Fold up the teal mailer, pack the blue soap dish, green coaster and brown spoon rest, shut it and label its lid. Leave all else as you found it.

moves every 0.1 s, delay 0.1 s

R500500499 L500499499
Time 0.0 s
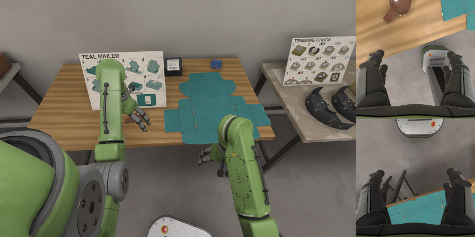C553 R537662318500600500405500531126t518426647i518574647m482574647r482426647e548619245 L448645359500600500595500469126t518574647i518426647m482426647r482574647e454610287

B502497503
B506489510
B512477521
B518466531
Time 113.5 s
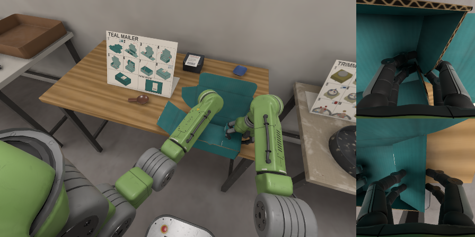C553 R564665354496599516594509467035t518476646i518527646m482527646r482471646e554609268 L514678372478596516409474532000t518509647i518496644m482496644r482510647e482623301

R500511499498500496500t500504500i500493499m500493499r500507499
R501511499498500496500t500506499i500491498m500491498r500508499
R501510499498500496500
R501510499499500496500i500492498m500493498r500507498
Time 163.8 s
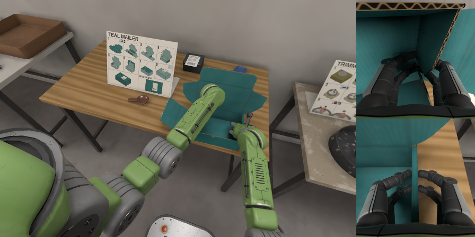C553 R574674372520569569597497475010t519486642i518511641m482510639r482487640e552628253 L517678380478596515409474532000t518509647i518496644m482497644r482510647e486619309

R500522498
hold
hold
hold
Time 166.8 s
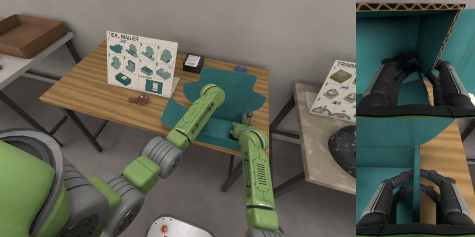C553 R574674373516568571598500478004t518494646i518513645m482512644r482492642e552628253 L517678381478596516409474531000t518509647i518496644m482496644r482510647e486619309

Rr500512494
hold
R503528496t500513493i500484493m500486494r500509496
R503520496502504497500t500505498i500494498m500495498r500503499
R503510496500504498500t500499500i500501500m500501500r500499500
R502499498499504499500t500499500r500499500
R501490499498503500500t499501499r500501499
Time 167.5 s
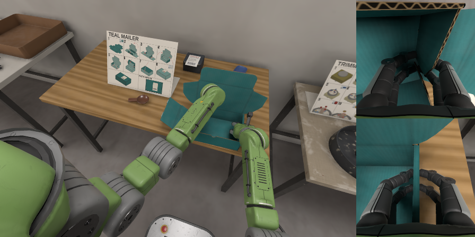C553 R574674371518572567597498476007t519490647i518514645m482513644r482489643e552627253 L517678380478596515409475532000t518509647i518496644m482497644r482510647e486619308

R501488501t500501499i500501500m500501500r500501499
R500493501t500499499i500504500m500504500r500498499
Rt500487499i500511501m500512502r500488502
Rt500478498i500517501m500518502r500477502
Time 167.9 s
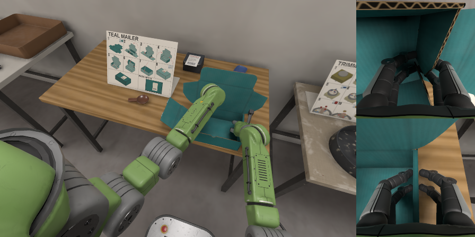C553 R574671371519572567597498475016t518486647i518518645m482517644r482484643e552626253 L517678380478596515409474532000t518509647i518496644m482497644r482510647e486619308

Rt500475499i500521502m500522502r500469502
Rt500481500i500521501m500522501r500466499
Rt500490501r500472498
Ri500506500m500507500r500481498
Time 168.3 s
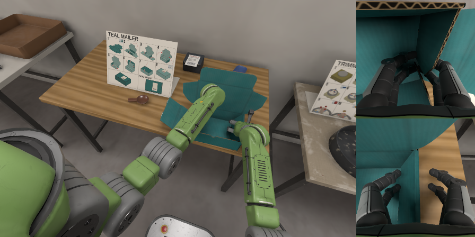C553 R574671371519572567597498474065t518460646i518541647m482542647r482447645e552627253 L517678380478596515409474532000t518509647i518496644m482497644r482510647e486619308

Ri500501500m500501500r500493500
Ri500498500m500498500r500509502
Rr500508502
Rt500504500i500494500m500494500r500511503
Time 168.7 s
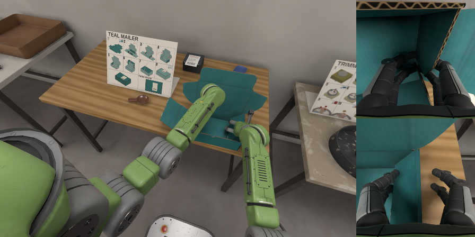C553 R574671371519572567597498475067t518459647i518542647m482542647r482443645e552627253 L517678380478596515409474532000t518509647i518496644m482497644r482510647e486619308

Rt500515498i500480497m500480497r500525501
Rt500524495i500467492m500467492r500539497
Rt500495500i500506500m500505500r500514500
Rr500502500
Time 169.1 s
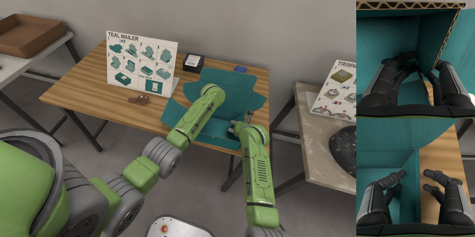C553 R574671371519572567597498474028t518475644i518519643m482520643r482468646e552627253 L517678380478596515409474532000t518509647i518496644m482497644r482510647e486619308

Rr500492501
Ri500509501m500509501r500495500
Rr500496500
hold
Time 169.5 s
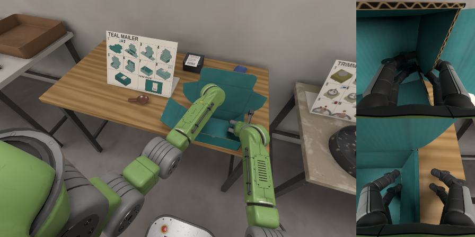C553 R574671371519572567597498474065t518459646i518541647m482540647r482459647e552627253 L517678380478596515409474532000t518509647i518496644m482497644r482510647e486619308

hold
hold
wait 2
Rr500501500
R499500501
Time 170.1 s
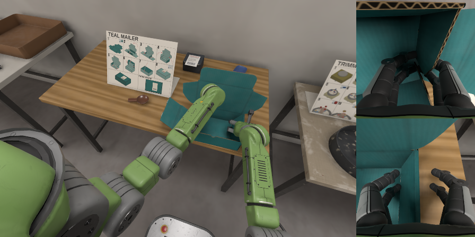C553 R574671371519572567597498475066t518459646i518541647m482541647r482458647e552627253 L517678380478596515409474532000t518509647i518496644m482497644r482510647e486619308

hold
Rr500502500
hold
R500502500
R500509500502500501500r500502500
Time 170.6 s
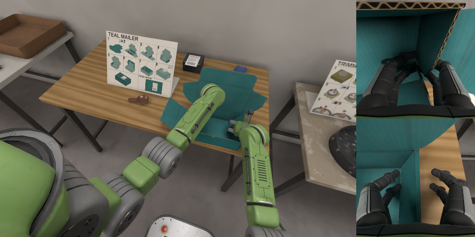C553 R574671371519572567597498475066t518459646i518541647m482541647r482458647e552627253 L517678380478596515409474532000t518509647i518496644m482497644r482510647e486619308

R500516500504500501500
R500517499504500500500r500502500
R500517498503500499500
R500522498504500499500
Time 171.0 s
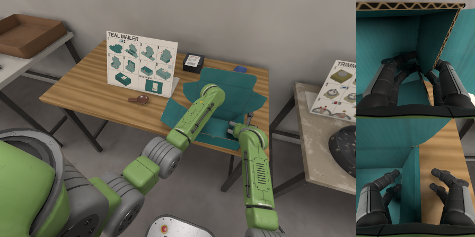C553 R574674372518569570597500474066t518459646i518541647m482541647r482459647e552628252 L518678380478596515409474532000t518509647i518496644m482497644r482510647e486619309

R500525498505500499500r500502500
Rr500501500
R501525497
hold
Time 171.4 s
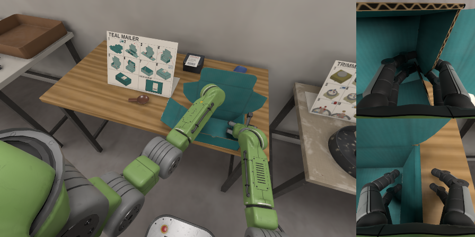C553 R574674372518570569597501475066t518459646i518541647m482541647r482459647e552628253 L518678381478596516409475531000t518509647i518496644m482497644r482510647e487619309

hold
R503523497t500503500i500497500m500497500r500503500
R504523497506500498500t500508500i500492500m500492500r500508500
R505523497t500512500i500488500m500488500r500501500
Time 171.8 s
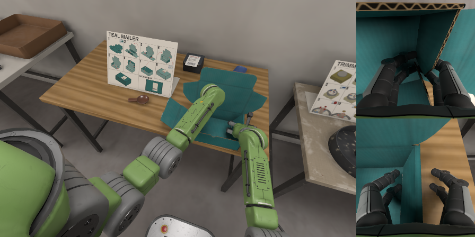C553 R574674372517570570597502475060t518462646i518538647m482538647r482461647e552628253 L518678381479596516409475531000t518509647i518496644m482497644r482510647e487619309

R506524496506500499500t500501500i500498500m500498500r500503500
R505524496506500499500t500500499i500496499m500496499r500507499
Rt500502499i500493498m500493498r500513498
R504524497t500505499i500491498m500491498r500514498
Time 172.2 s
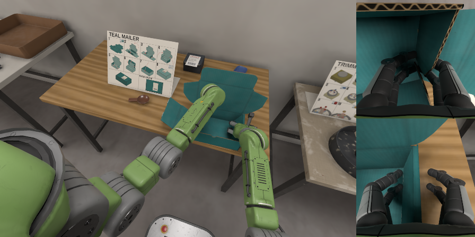C553 R575674372518569570596502473048t518467646i518531646m482530646r482467646e553628253 L518678381479596515409475532000t518509647i518496644m482496644r482510647e487619309

Rt500510499i500488498m500488498r500515498
Rt500510499i500490498m500490498r500512498
Rt500509499i500491498m500491498r500511498
Rt500507499i500492499m500492499r500513498
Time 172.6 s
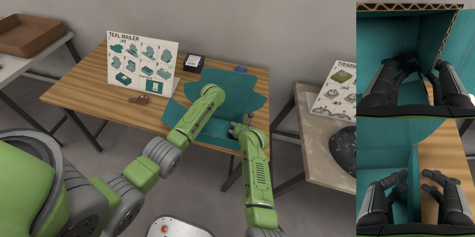C553 R575674372519569569596502472024t518478645i518518644m482518643r482475645e553628253 L518678381479596515409475532000t518509647i518496644m482496644r482510647e487619309

Rt500506499i500494499m500494499r500514497
Rt500505500i500495500m500495500r500514497
hold
Rt500504499m500496499
Ri500497499
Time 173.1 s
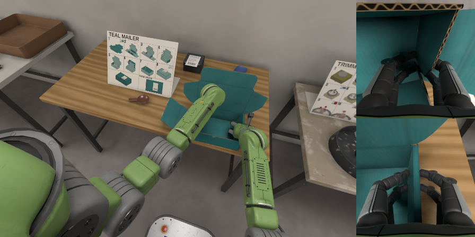C553 R575674372518569570596502473016t518482645i518513644m482514644r482476646e553628253 L518678381479597515409475532000t518509647i518496644m482496644r482510647e487619309

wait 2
R504517497503498498500t500507497i500492497m500492497r500519494
R504511497501498497500t500508497i500491496m500491496r500520493
R504506498502498498500t500508497m500491496
R504502498502499499500
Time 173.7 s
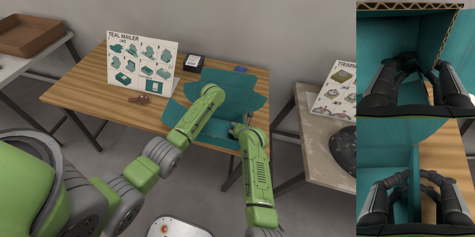C553 R574674371518571568596500474013t518483644i518512643m482512643r482478646e552628253 L518678380478596515409475532000t518509647i518496644m482497644r482510647e487619308

R503501498r500518494
hold
Rr500514495
Ri500492497
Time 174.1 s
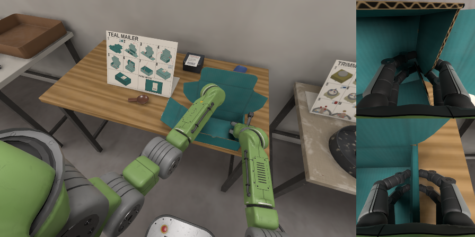C553 R574674371518571568596500474011t518485644i518511643m482511643r482481645e552628252 L517678380478596515409474532000t518509647i518496644m482497644r482510647e486619308

Rr500513495
hold
Rt500508497i500489495m500489495r500517493
Rt500515493i500480489m500480489r500527487
R502501499501499500500t500516493i500479489m500479489r500528487
Ri500479489r500525488
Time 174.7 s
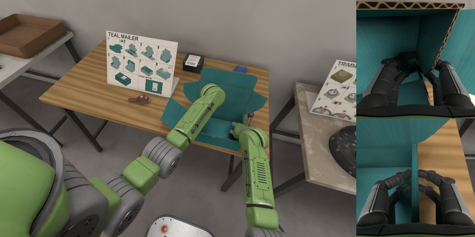C553 R575674371518571568597500474004t518489643i518509642m482508642r482489643e552628252 L517678380478596515409474532000t518509647i518496644m482497644r482510647e486619308

Rt500516493i500476487m500476488r500522490
Rm500477488
hold
Rt500517492m500477487r500523489
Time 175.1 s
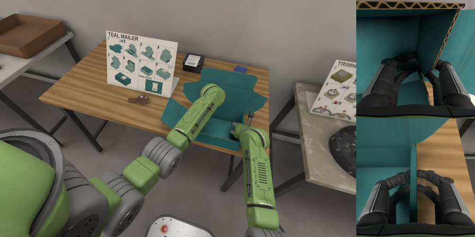C553 R575674371518571568597501475003t518489644i518508642m482508642r482488644e552628252 L517678380478596515409474532000t518509647i518496644m482497644r482510647e486619308

hold
Rt500514493i500481490m500481490r500519491
R500504500502500500500t500509496i500487494m500487494r500512495
R501507500503500501500t500506498i500491497m500492497r500508498
R501509499503500502500t500504499i500494498m500495498r500504499
R501512499504500503500t500503499i500497499m500497499r500501500
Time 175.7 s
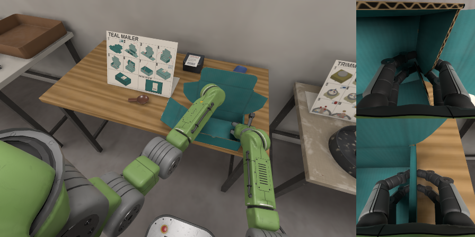C553 R575674371516570570597503475005t518488644i518508643m482508643r482488644e552628252 L517678380478596515409474532000t518509647i518496644m482497644r482510647e486619309

R501512500t500502499i500498499m500499499r500500501
Rt500501500i500501500m500500501r500504499
Rt500501500m500500501r500503499
Rt500501500i500502501m500501501
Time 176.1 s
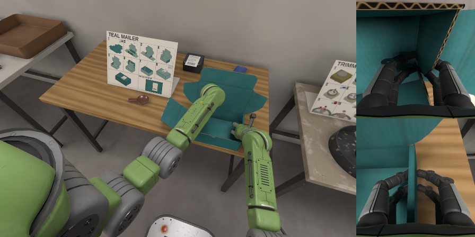C553 R575674371515570570597505475008t518486645i518510643m482510644r482487645e552628252 L517678380478596515409474532000t518509647i518496644m482497644r482510647e486619309

Rt500503500i500499501m500498500r500504499
Ri500499501m500498500
R501512500t500502500i500499500m500499500r500502500
R501514499503500498500t500500499r500501500
R501517499504500497500t500499500i500501500m500501500r500499500
R501518499t500498500i500502500m500502500r500499500
Rt500498500i500503500m500503500r500498500
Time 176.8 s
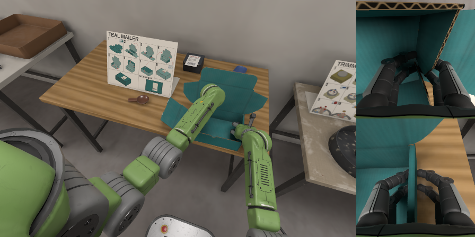C553 R575674371515569570597504475009t518486645i518510644m482511644r482486645e552628252 L518678381478596515409474532000t518509647i518496644m482497644r482510647e486619309

Rt500497500i500504500m500503500r500498500
Rt500494500i500508501m500508501r500494500
Rt500493500i500510501m500510501r500491500
Rt500494501i500509502m500509502r500491501
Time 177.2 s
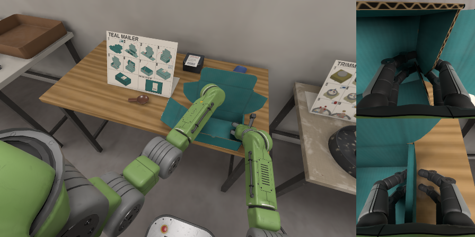C553 R575675371514570570597505476020t518480646i518516645m482516645r482482646e552628252 L517678381478596515409474532000t518509647i518496644m482497644r482510647e486619309

Ri500506501m500506501r500495501
R499514500t500498501i500504501
R499512500503502497500m500502500
R499509500
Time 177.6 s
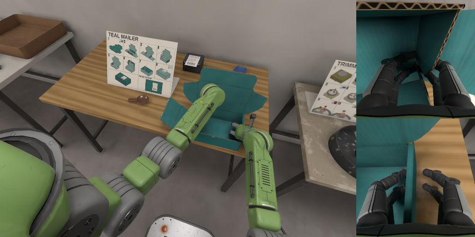C553 R575675371513570570597505476032t518476647i518524646m482524646r482475646e552628252 L517678381478596515409474532000t518509647i518496644m482497644r482510647e486619309

R498506500502502496500
R498503501
R498501501501502497500
R497499501
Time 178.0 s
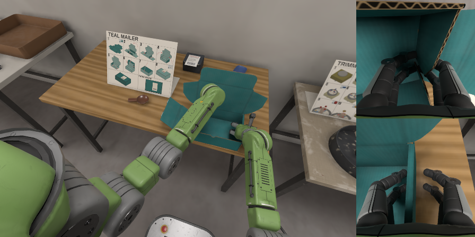C553 R575675371515571569597503476033t518475647i518524646m482525646r482475646e552628252 L517678380478596515409474532000t518509647i518496644m482497644r482510647e486619308

R497497502500502498500
R497495501
R497494501499501498500
R498494501
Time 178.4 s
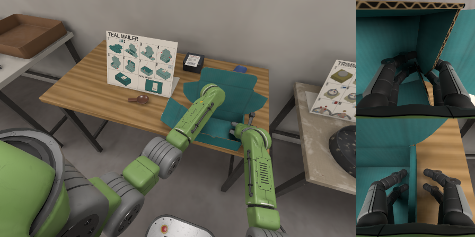C553 R574673370516571568597501475033t518475647i518524646m482525646r482475646e552627252 L517678380478596515409474532000t518509647i518496644m482497644r482510647e486619308

R499496501499501499500
hold
hold
hold
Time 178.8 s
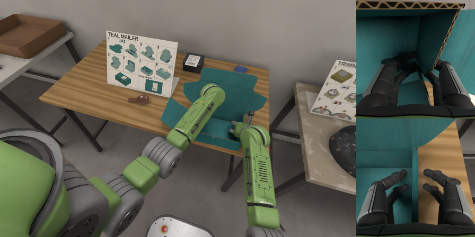C553 R574672371518572567597500474033t518475647i518524646m482525646r482475646e552627253 L517678380478596515409474532000t518509647i518496644m482497644r482510647e486619308

R500482500 L497511498498497494500
R500464500 L496513499495494487500t500488494i500513494m500514493r500480491
R499455501 L494510499494495483500t500496498i500505498m500505498r500493497
R495461502497500502500t500499500i500502500m500501500r500499500 L494507499494498483500t500501500i500499500m500499500r500501500
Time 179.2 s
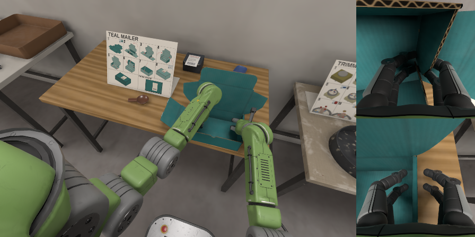C553 R574662371518572567597500474033t518475647i518524646m482525646r482475646e552624253 L517678381488599511405486528000t518509646i518496644m482496644r482510647e482620309

R476480505486499509500 L493503499496500489500t501502501i500499500m500499500r500502500
R457504505473499515500t500499500i500501500 L492499500498500495500t501501501
R453528503468499516500 L492489500t501503501i500501499m500500499r500502500
R460547498469498514500 L495479499t500503500i500499499m500498500r500503500
